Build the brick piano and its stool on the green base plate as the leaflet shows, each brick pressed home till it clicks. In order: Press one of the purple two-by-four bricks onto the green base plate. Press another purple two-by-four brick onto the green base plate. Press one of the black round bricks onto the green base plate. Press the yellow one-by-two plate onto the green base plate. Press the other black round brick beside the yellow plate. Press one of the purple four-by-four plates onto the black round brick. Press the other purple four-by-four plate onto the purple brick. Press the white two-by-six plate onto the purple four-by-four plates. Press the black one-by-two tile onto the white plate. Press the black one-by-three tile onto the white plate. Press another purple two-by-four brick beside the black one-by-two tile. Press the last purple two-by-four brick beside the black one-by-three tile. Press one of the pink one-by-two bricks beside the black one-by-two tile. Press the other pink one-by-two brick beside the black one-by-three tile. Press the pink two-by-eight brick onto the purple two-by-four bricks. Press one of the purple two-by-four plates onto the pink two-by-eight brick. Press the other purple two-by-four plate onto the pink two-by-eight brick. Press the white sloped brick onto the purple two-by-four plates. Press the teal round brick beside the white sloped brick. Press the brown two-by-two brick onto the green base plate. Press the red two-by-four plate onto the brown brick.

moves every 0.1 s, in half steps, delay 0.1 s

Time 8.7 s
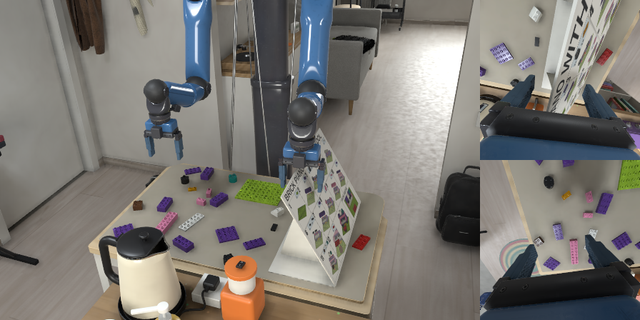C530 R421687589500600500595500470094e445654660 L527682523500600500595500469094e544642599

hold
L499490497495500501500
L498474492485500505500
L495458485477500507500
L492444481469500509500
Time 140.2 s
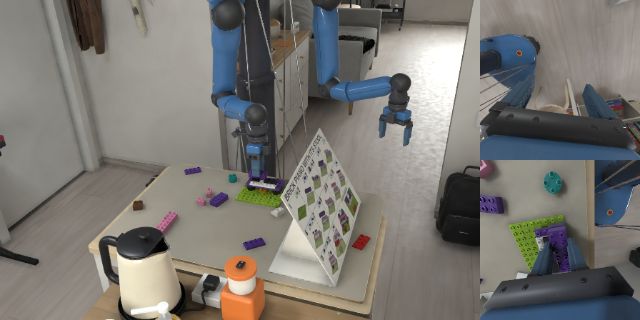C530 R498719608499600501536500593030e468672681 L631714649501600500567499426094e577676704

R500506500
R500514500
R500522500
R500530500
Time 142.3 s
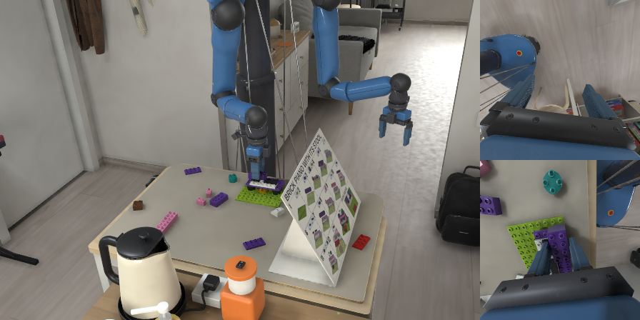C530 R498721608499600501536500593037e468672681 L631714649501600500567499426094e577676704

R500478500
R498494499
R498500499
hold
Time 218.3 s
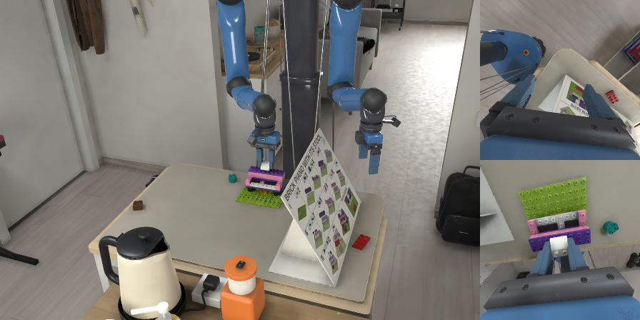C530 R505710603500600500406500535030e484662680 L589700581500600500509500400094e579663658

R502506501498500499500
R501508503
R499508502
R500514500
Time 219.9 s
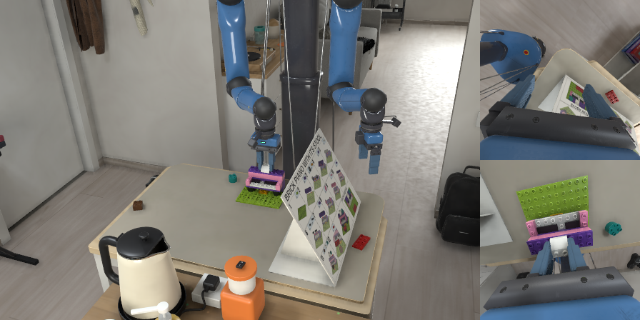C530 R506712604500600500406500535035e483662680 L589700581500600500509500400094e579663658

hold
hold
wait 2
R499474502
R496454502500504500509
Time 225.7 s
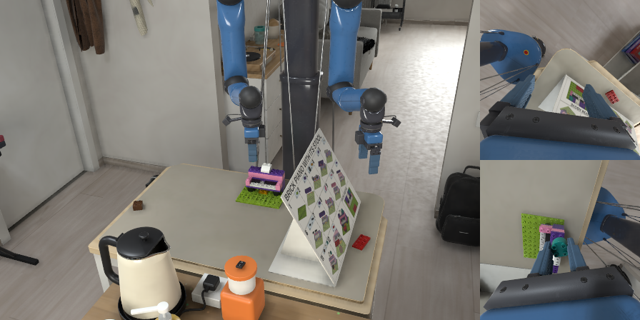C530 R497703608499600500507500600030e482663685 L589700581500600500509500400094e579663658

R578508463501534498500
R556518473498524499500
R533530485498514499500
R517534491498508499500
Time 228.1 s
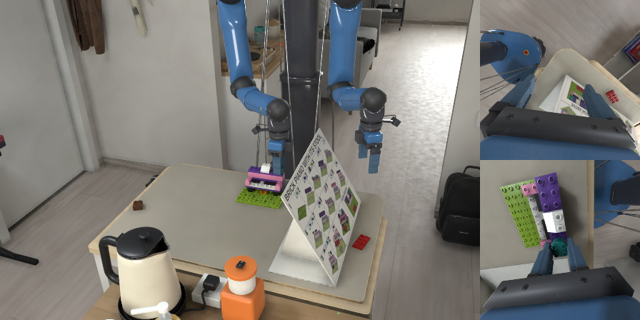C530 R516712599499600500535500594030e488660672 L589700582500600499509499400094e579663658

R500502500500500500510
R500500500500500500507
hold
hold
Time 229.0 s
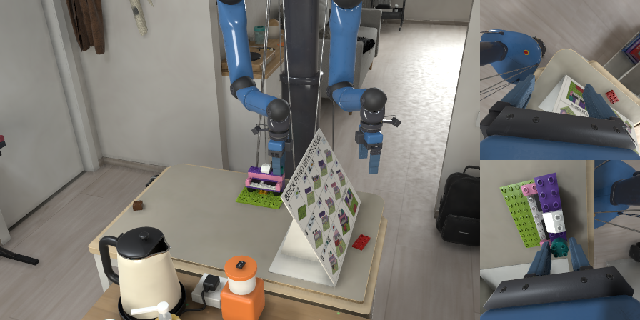C530 R517712599499600500535500594037e488661673 L589700581500600500509500400094e579663658

R496454500500504500500
R480456498500512500500
R459472494500524500500
R427484489500542500500
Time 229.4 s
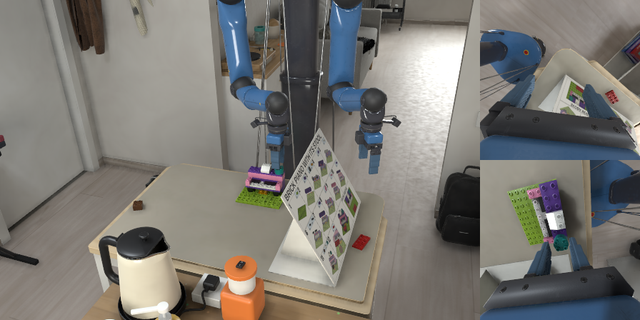C530 R515705598499600500539500592037e487661672 L589700581500600500509500400094e579663658

R396490486500558500500
R381490484500568500500
R375490483500572500500
R376490481500572500500
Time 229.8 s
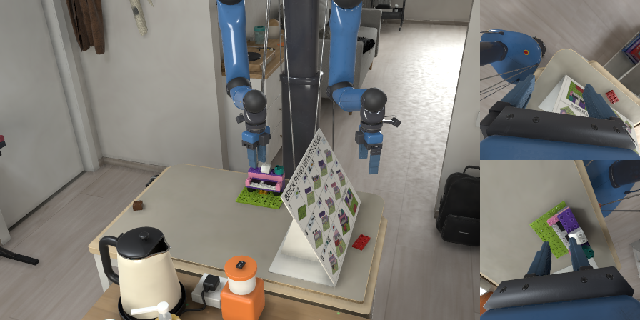C530 R494702596500600500572500569037e483661673 L589700581500600500509500400094e579663658

R387492483500566500500
R414494488499550502500
R444496492501532503500
R473498495501514503500
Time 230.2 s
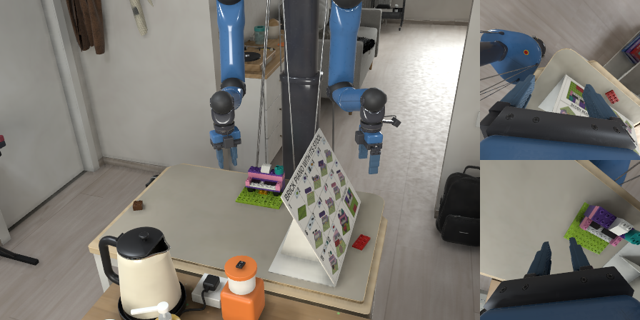C530 R470701592501600500596499528037e478660670 L589700581500600500509500400094e579663658

R492498498499504502500
hold
R502500501
hold
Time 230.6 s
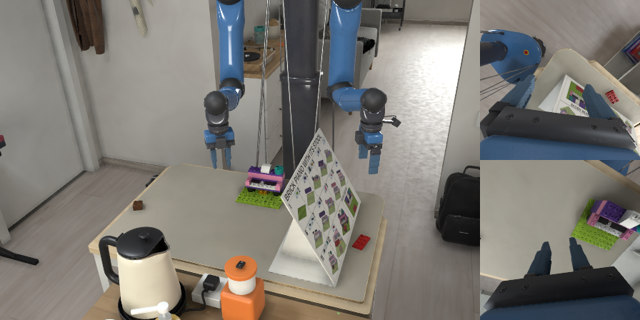C530 R467700592500600500598500521037e477660669 L589700581500600500509500400094e579663658

hold
R500504500 L500504500
R500518500e500518500 L500518500e500518500
R500534500e500536500 L500534500e500536500
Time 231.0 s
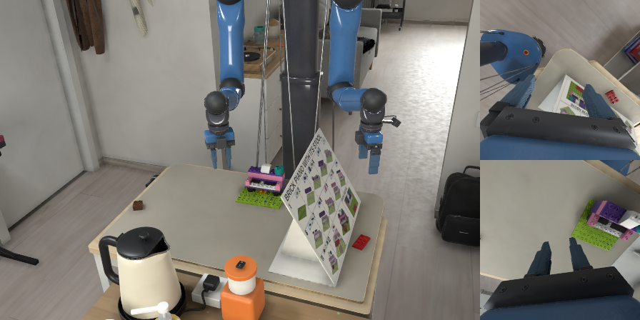C530 R467701592500600500598500522037e477660669 L589701581500600500509500400094e579663658

R500544500e500544500 L500544500e500544500
R500546500e500542500 L500546500e499542502
R500542500e500542500 L500544500e499542502
R499530502e499540497 L500530500e501540498
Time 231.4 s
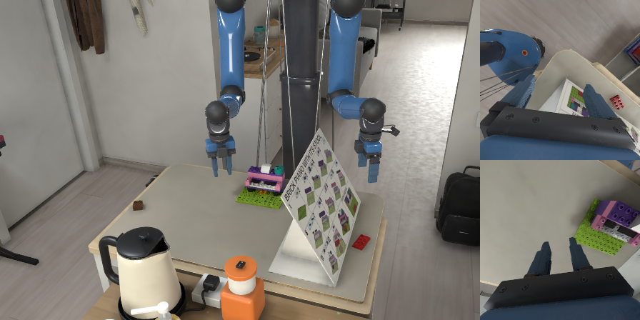C530 R467710592500600500598500522037e477669669 L589710581500600500509500400094e579671658

R500512500 L500512500
hold
hold
R501502503
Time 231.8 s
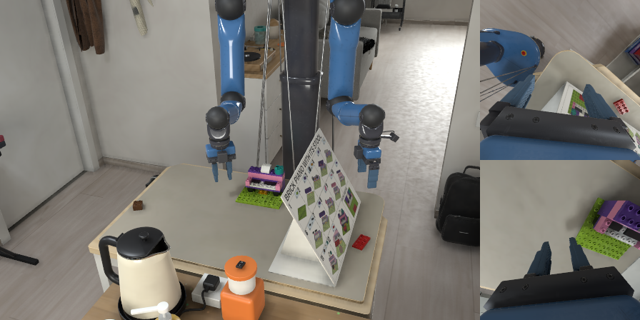C530 R467714592500600500598500522037e477674669 L589714581500600500509500400094e579676657

hold
R496500500500500500509
R474504496500502500500
R447508491
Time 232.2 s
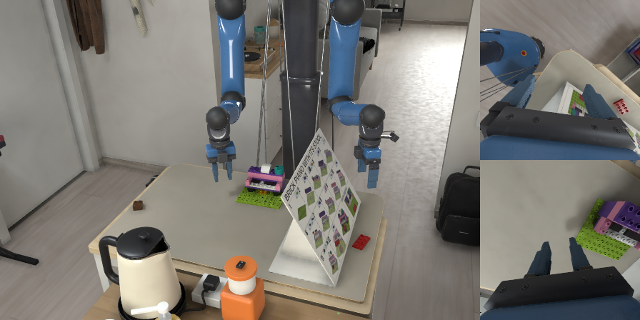C530 R467714592500600500598500522037e477674669 L589714581500600500509500400094e579676658

R417512487500504500500
R393514484500506500500
R379516483500508500500
R378516482500508500500
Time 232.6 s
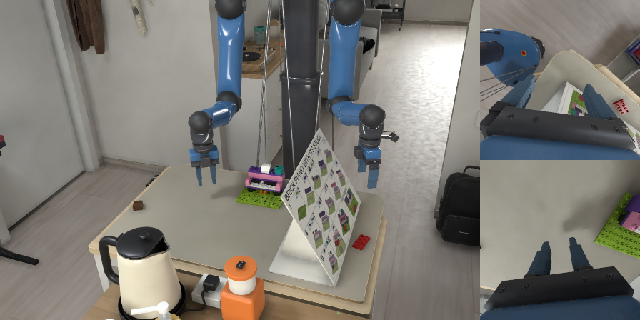C530 R450716589500600500598500519037e472672665 L589714581500600500509500400094e579676658

R378514482499506502500
R378514482499506502500
R378516482499506502500
R378516482499506502500
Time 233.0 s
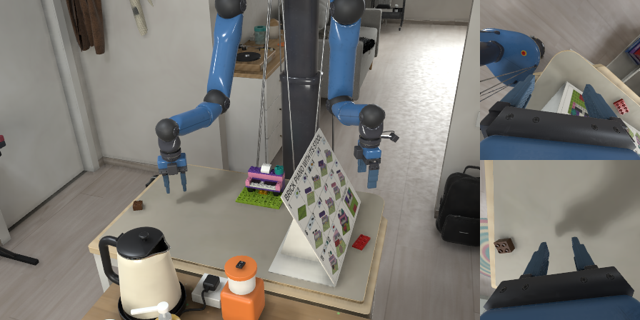C530 R423720586501600500599499513046e460667656 L589714581500600500509500400094e579676658

R384514484501506503500
R394512485502506501500
R421512487500506500500
R451510492
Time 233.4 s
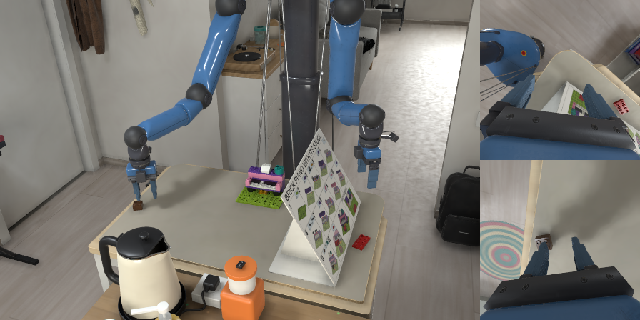C530 R398724582501600501600499509046e445655645 L589714581500600500509500400094e579676658

R479506497
hold
R500498500499500502500
hold
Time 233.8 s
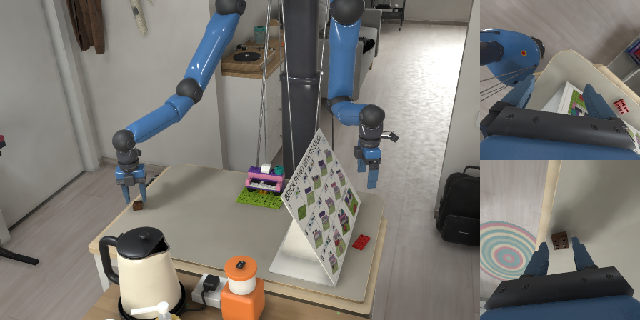C530 R391725581501600500600499507046e440650642 L589714581500600500509500400094e579676658

hold
R501510498
R503518499
R503522499
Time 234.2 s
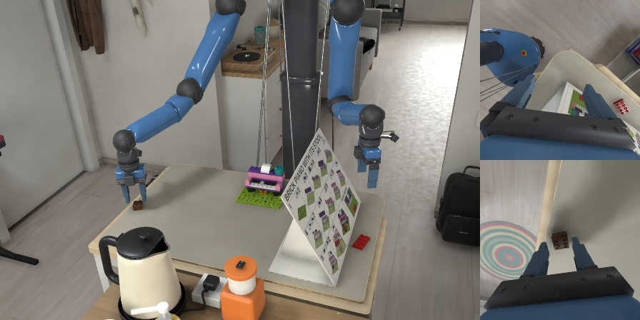C530 R391726581500600500600500507046e440650642 L589714581500600500509500400094e579676658

R500524500
R500518500
R500512500
hold
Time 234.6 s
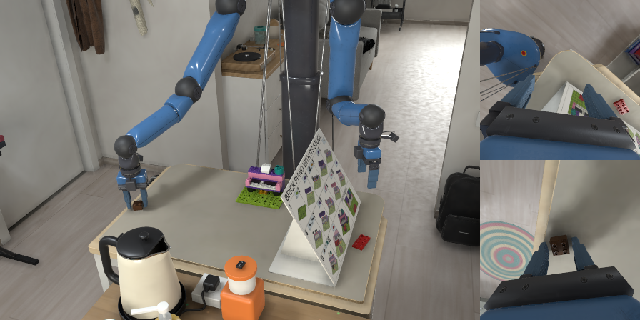C530 R391731581500600500600500507046e439648641 L589714581500600500509500400094e579676658

hold
hold
R502500501500500500460
R502500501500500500460
R500498500500500500460
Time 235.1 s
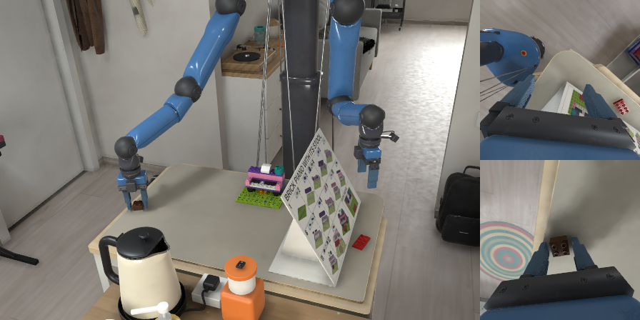C530 R391732581500600500600500507046e439648640 L589714581500600500509500400094e579676658

hold
R500500500500500500469
hold
hold
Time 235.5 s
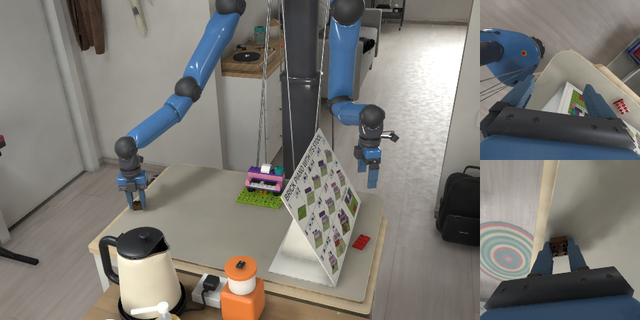C530 R391732581500600500600500507030e439648640 L589714581500600500509500400094e579676658

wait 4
R504478500500498500500
R513458501500496500500
R532462501500490500500
R556476501500482500500
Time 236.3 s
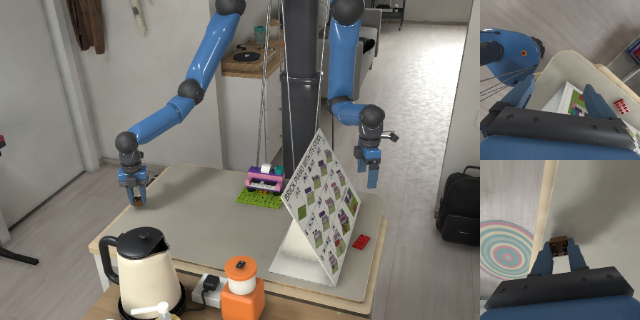C530 R393726581500600500600500510030e441651642 L589714581500600500509500400094e579676658

R583488501500474500500
R606498498500468500500
R619502500500464500500
R626500501501462498500
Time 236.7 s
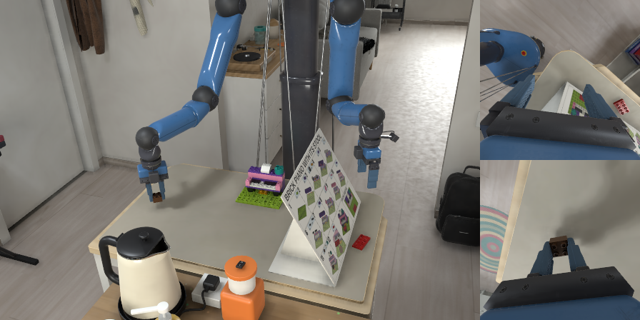C530 R413724581500600500595501530030e452661648 L589714581500600500509500400094e579676658

R626500501501460498500
R627500499500460500500
R627500499500462500500
R624500500501462498500
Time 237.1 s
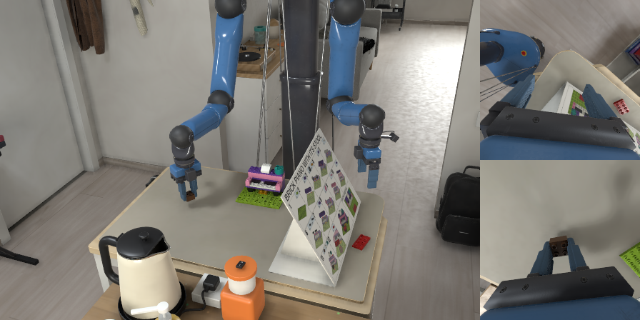C530 R441724581499600500582501557030e466668656 L589714581500600500509500400094e579676658

R625502498501462498500
R625502498501460498500
R626500501501460498500
R624500500498462499500
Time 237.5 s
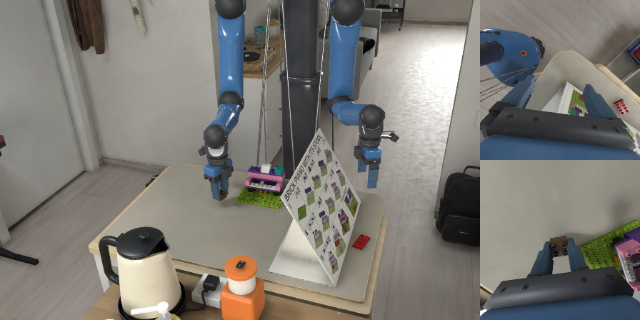C530 R468724581499600500562500579030e476670659 L589714581500600500509500400094e579676658

R618506499498464499500
R606512498501468498500
R578514498501476498500
R548514498501486498500
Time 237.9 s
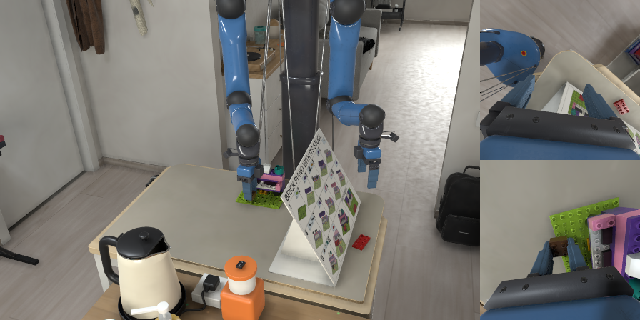C530 R493726580499600500539500592030e483671660 L589714581500600500509500400094e579676658

R522510499498494499500
R506502501498498499500
hold
hold
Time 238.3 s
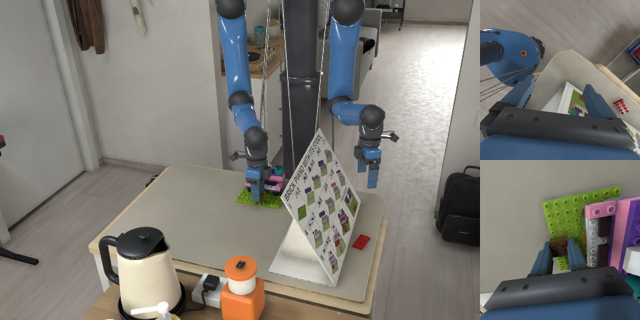C530 R497727580500600500535500594030e485670660 L589714581500600500509500400094e579676658

hold
hold
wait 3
R501502498
R502504497502500501500
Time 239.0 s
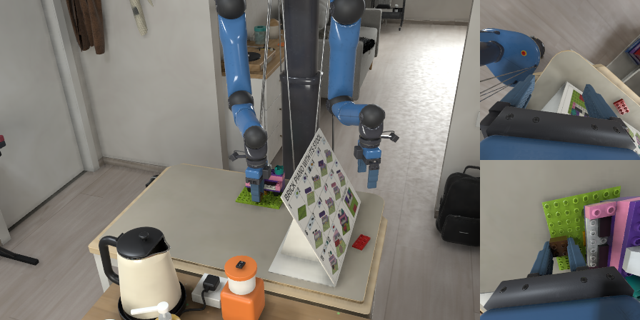C530 R497727580500600500535500594030e485670660 L589714581500600500509500400094e579676658

hold
R501504498
R500506500
R499506502
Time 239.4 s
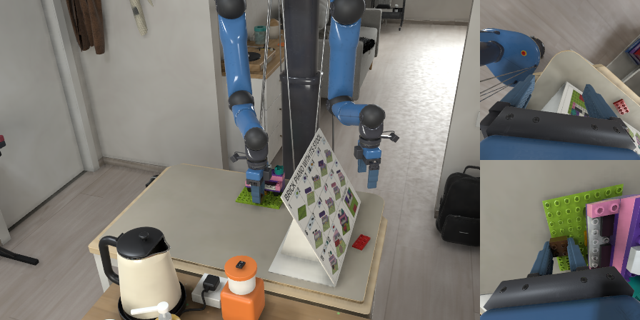C530 R497728580500600501535499594030e485670659 L589714581500600500509500400094e579676658

R501512503
R502518501
R501524503
R499528502
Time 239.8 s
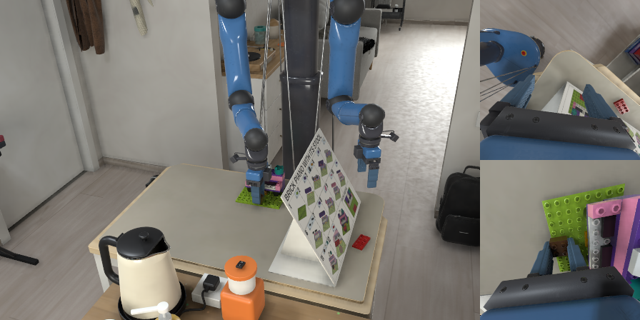C530 R497729580500600500535500594030e485670658 L589714581500600499509499400094e579676658

hold
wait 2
R501528503
R501526503
R501512503
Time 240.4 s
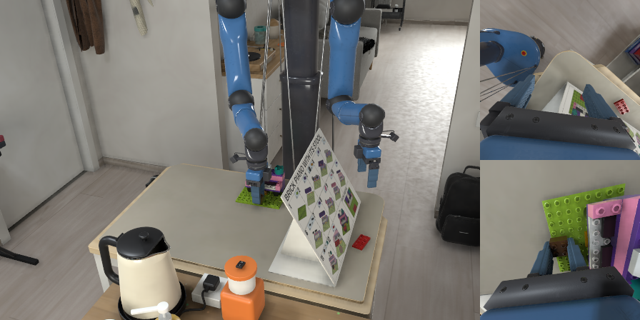C530 R497729580500600500535500594030e485670658 L589714582500600499509499400094e579676658

R500498504
R501496505
R501496503
R501498503
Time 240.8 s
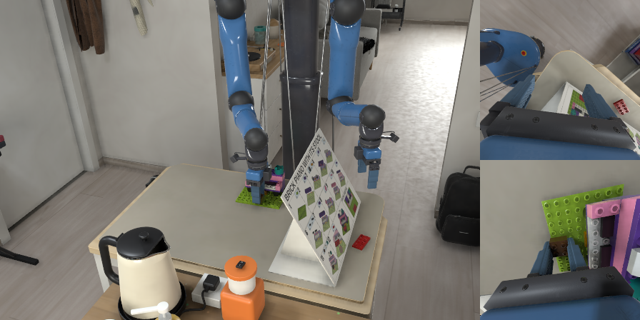C530 R497729580500600501535499594030e485670659 L589714581500600500509500400094e579676657

R500504500
R500514500
R498520499
R500524500
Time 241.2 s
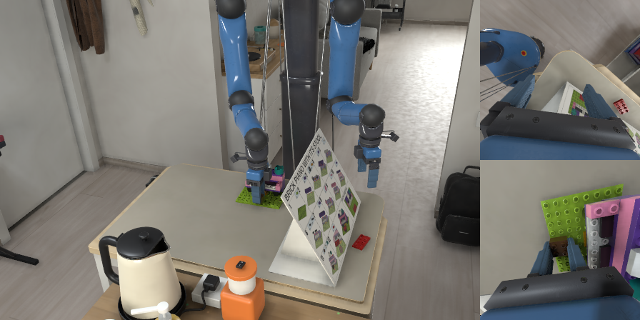C530 R497729580500600500535500594030e485670659 L589714581500600499509499400094e579676658

R500528500502500501500 L499502497
hold
hold
R500516500
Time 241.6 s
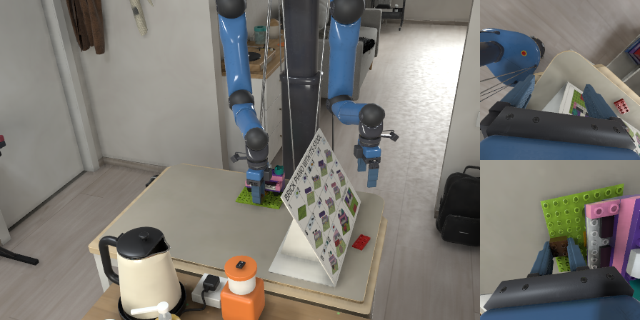C530 R497729580499600500535501594030e485670659 L589714582500600499509499400094e579676658

R500502500
R500496500
R500490500
hold
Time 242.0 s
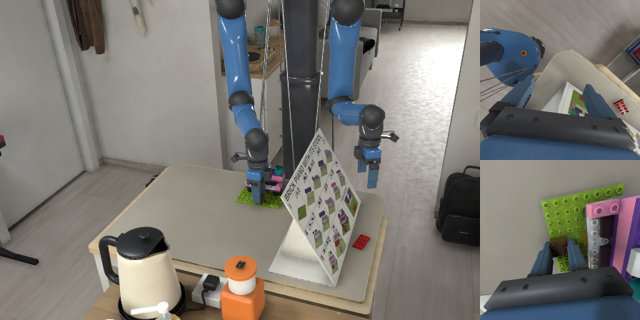C530 R497729580499600500535500594030e485670659 L589714581500600500509500400094e579676658

hold
hold
hold
hold
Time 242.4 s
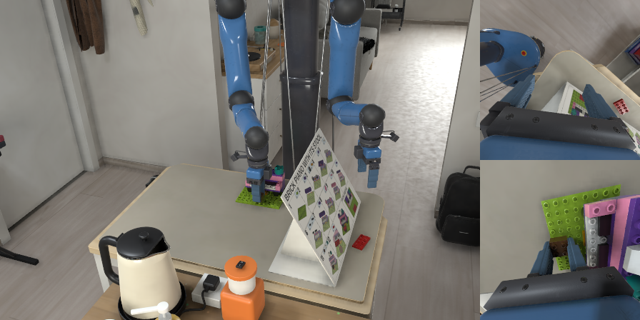C530 R497728581499600500535500594030e485670659 L589714581500600499509499400094e579676658

hold
hold
hold
hold
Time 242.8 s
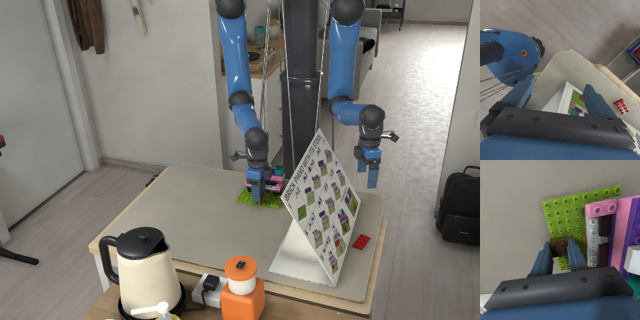C530 R497728580499600500535500594030e485670659 L589714581500600500509500400094e579676658

hold
R498504499
R498506499
R498506499
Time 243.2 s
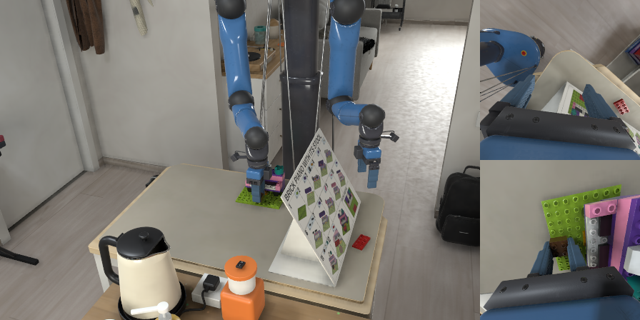C530 R497728580499600500535500594030e485670659 L589714581500600500509500400094e579676658

R500512500499500502500
R500518500
R502520501
R500518500
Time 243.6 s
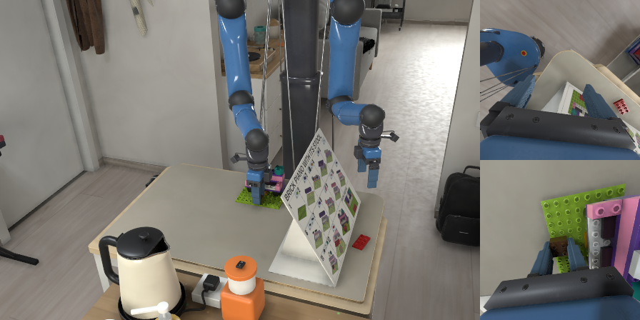C530 R497730580499600500535501594030e485670659 L589714581500600499509499400094e579676658

R499520502
hold
hold
R499510502
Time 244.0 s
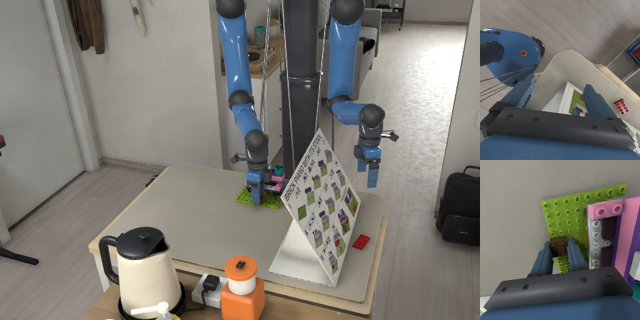C530 R497730580499600500535500594030e485670659 L589714581500600499509499400094e579676658

R500502500502500501510
R500500500502500501507
hold
hold
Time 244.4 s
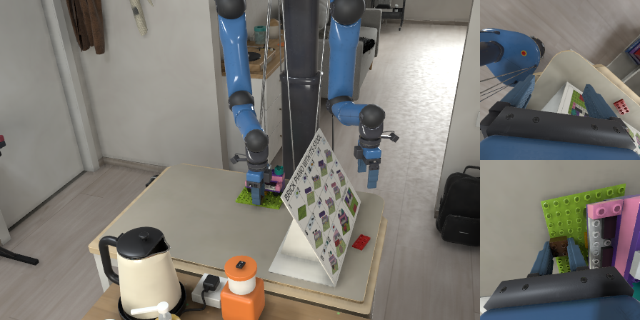C530 R497730580499600501535500594030e485670659 L589714581500600500509500400094e579676658

hold
hold
hold
R500500500
